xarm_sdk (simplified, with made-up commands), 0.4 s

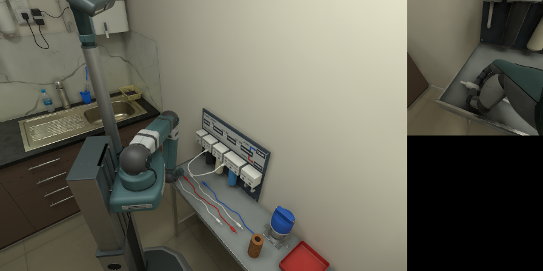R 185 434 797, -33 50 -80, 87 49 -5, 2, tips 18 33 106, 19 57 106, 6 43 71. Base. Camera 230 -667 1933, 10 80 -59, 99 -11 3
arm.set_servo_cartesian([184.7, 434.4, 796.6, -176.6, -36.7, 117.5])
arm.set_gripper_position(18)
arm.move_thumb(18.1, 33.2, 105.7)
arm.move_index(18.6, 56.9, 106.5)
arm.move_middle(6.3, 43.5, 70.9)
base.move(0.0, 0.0, 0.0)

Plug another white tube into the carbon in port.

arm.set_servo_cartesian([184.3, 434.2, 818.0, -175.9, -36.8, 116.6])
arm.set_gripper_position(4)
arm.move_thumb(19.1, 41.6, 102.1)
arm.move_index(20.2, 48.2, 103.2)
arm.move_middle(6.3, 43.5, 65.9)
